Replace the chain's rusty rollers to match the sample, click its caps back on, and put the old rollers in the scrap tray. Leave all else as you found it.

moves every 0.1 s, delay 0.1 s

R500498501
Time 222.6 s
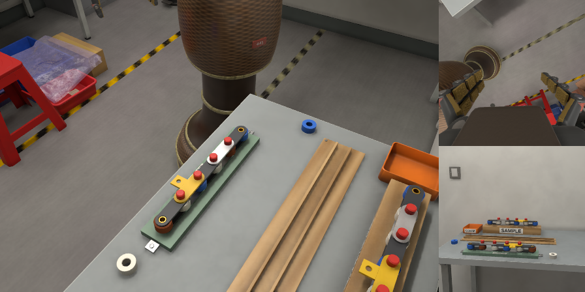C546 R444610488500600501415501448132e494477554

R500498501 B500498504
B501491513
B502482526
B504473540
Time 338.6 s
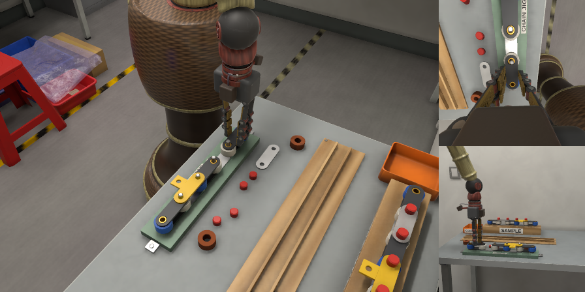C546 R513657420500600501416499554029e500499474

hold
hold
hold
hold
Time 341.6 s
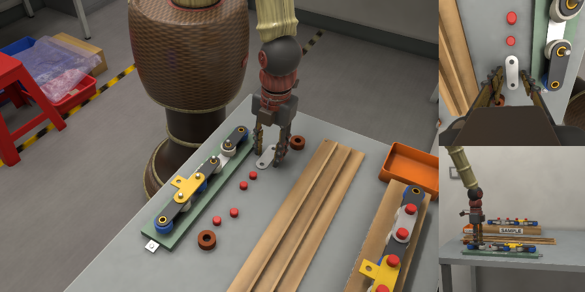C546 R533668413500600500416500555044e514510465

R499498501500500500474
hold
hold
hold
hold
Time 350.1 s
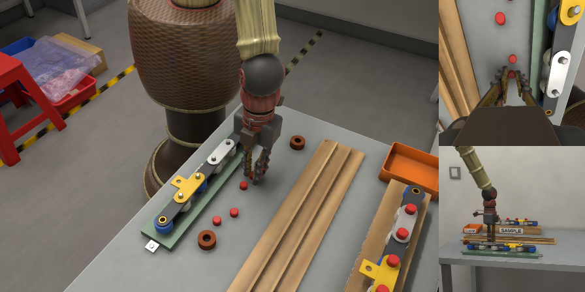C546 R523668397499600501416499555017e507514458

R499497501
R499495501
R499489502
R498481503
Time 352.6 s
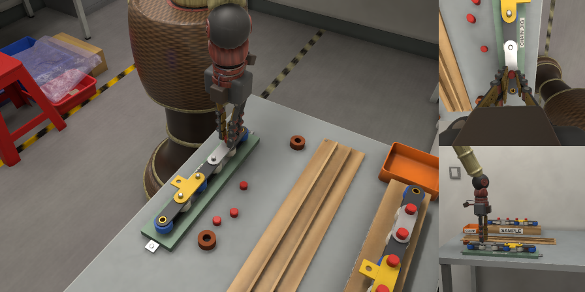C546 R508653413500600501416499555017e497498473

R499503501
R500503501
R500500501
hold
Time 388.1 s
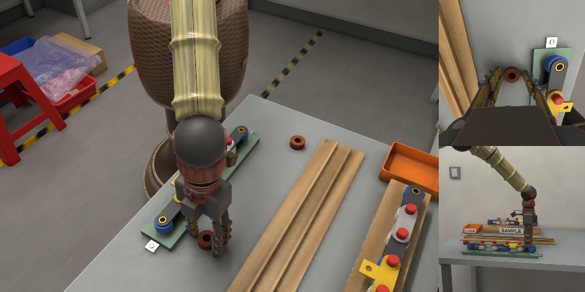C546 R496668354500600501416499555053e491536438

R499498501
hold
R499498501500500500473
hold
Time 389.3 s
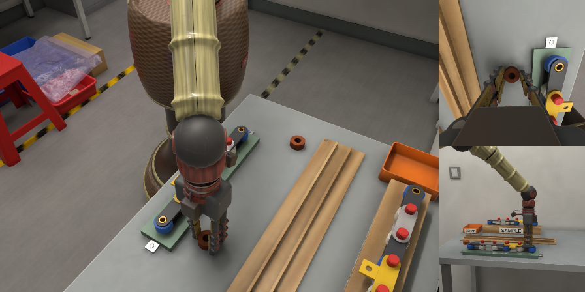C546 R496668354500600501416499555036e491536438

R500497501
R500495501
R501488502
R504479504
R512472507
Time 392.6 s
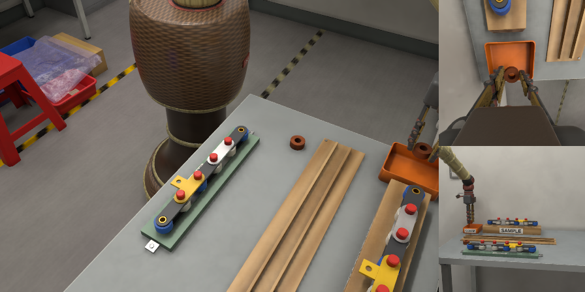C546 R620655401499600501416499555036e556533467

hold
hold
hold
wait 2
R500503501
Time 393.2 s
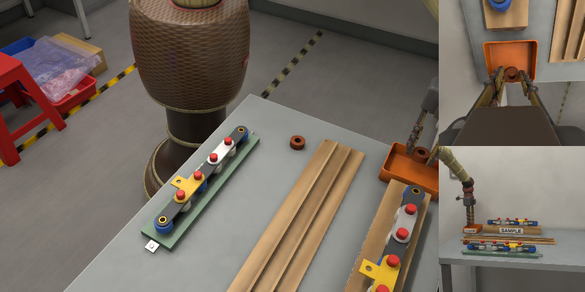C546 R620657401500600500416500555036e556534467

R500510501
R500518501
R500519501
R499516502
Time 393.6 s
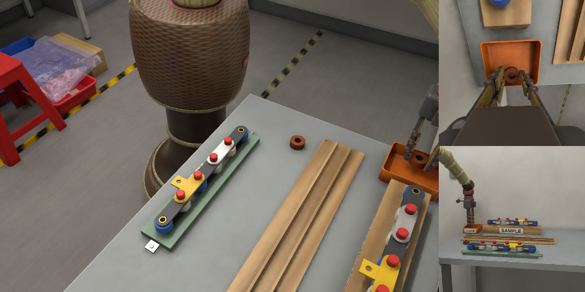C546 R620664401499600500416499555036e557539465

R499509502
R499502501
hold
hold
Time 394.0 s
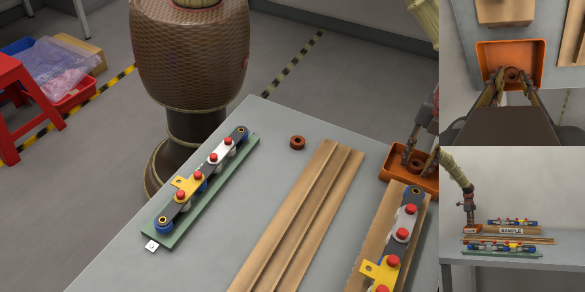C546 R620667401500600500416500555036e558540465

R499499501500500500516
hold
hold
hold
hold
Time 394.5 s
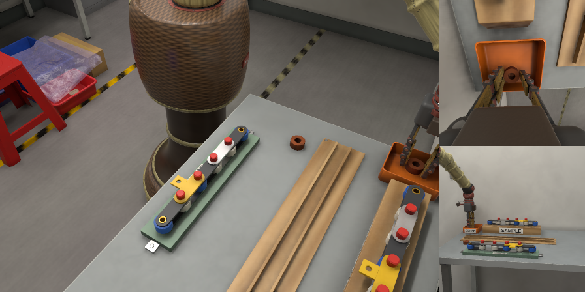C546 R620667401499600500416499555046e558541465

hold
hold
hold
R500495502
R500490502
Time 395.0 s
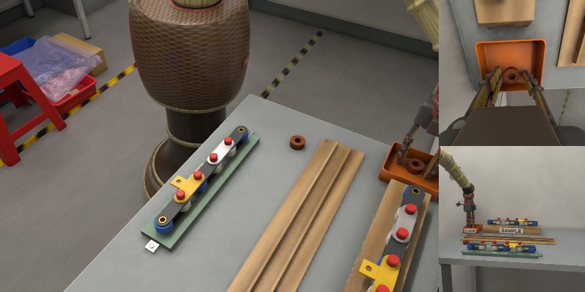C546 R620667401499600500416500555052e558540465

R499483501
R499475501
R491470503
R478471508
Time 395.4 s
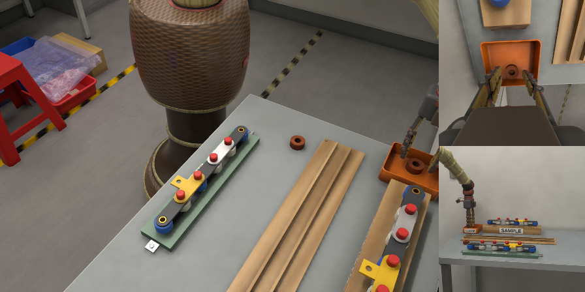C546 R619658401500600500416500555052e556534467

R463477513
R453483517
R448490518
R447495518
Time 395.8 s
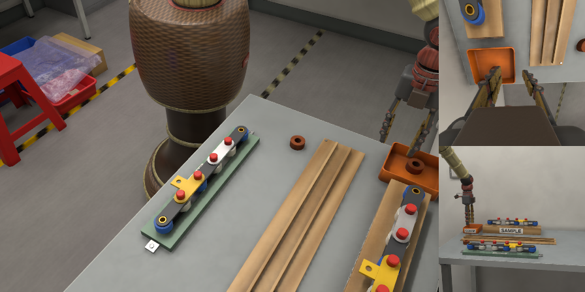C546 R601651408500600499416501555052e545518471

R447499519
R447501519
R447502518
R447504518
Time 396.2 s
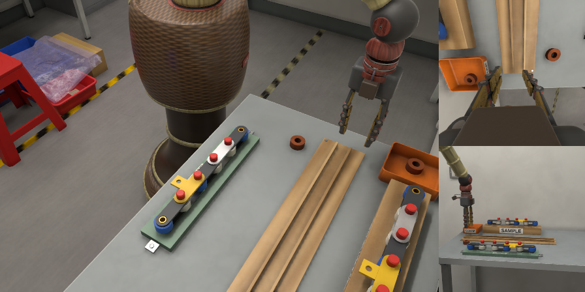C546 R579652415500600500416501555052e533508475

R448508518
R451511517
R459514514
R469515511
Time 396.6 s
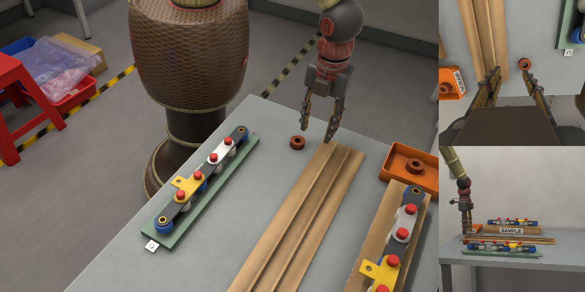C546 R559657422500600500416500555052e524504476

R480514507
R490511505
R497506502
R499502501
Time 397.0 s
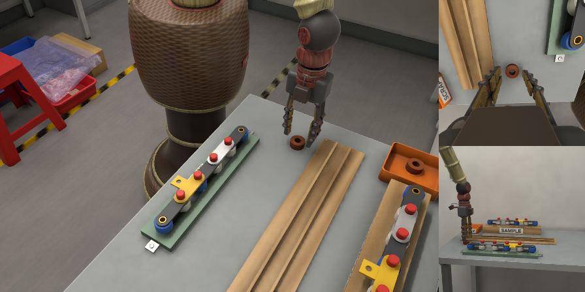C546 R553662424500600500416500555052e523506475

hold
hold
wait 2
R500504501
R500510501
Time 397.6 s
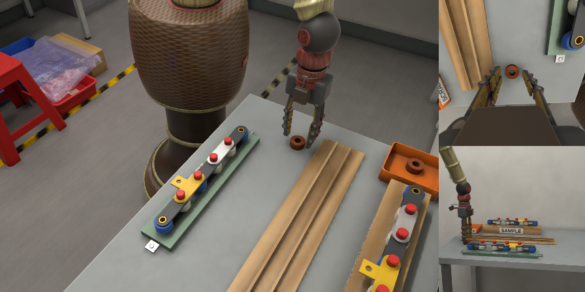C546 R553662424500600500416500555052e524506474

R499512502
R499508501
R499504502
hold
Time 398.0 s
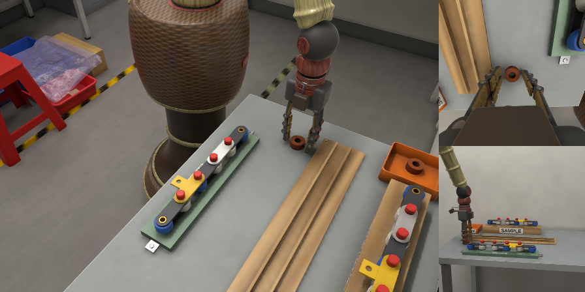C546 R553667424500600500416499555052e525509472

hold
hold
R500498501500500500474
hold
hold
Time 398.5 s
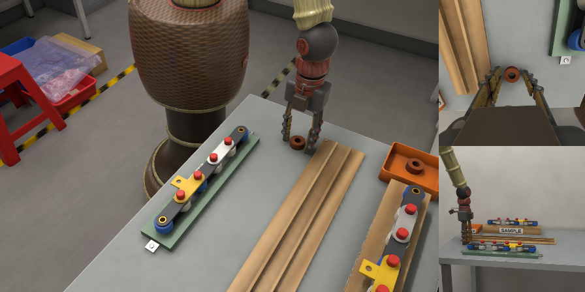C546 R553668424500600500416499555052e525509472

hold
R499498501
hold
hold
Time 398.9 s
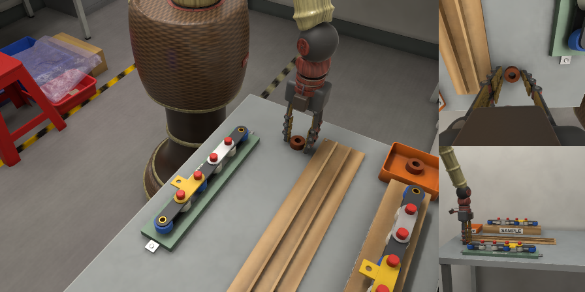C546 R553668424500600500416499555040e525509472

hold
hold
hold
R500497501
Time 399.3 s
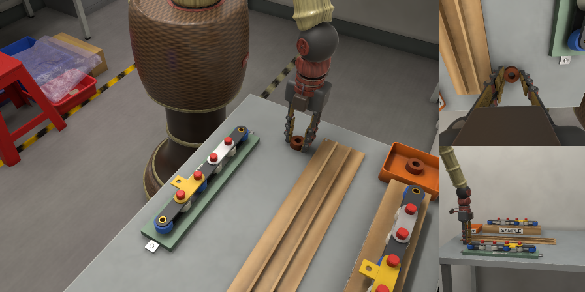C546 R553668424499600500416499555036e525509472

R500495501
R501489500
R504482498
R512477494
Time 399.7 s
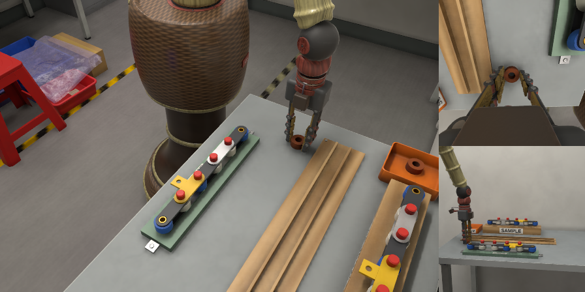C546 R554665424500600500416500555036e524507474

R524474488
R535475483
R541479480
R543483478
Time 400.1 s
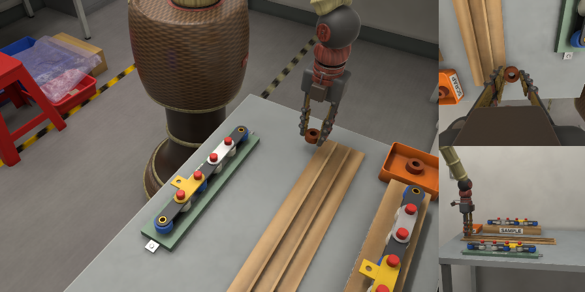C546 R565656418499600500416499555036e529507474

R544485477
R545489477
R545492477
R545494477
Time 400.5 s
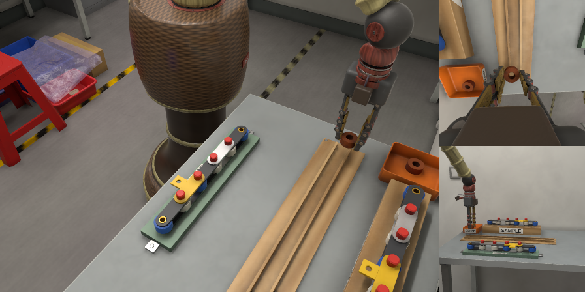C546 R584651407499600501416498555036e538514470

R545495477
R544498478
R541502480
R534506483
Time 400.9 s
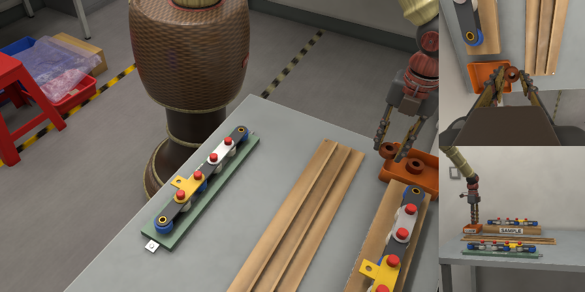C546 R603651397499600501416498555036e548527465

R526508487
R517508492
R508507496
R503503499
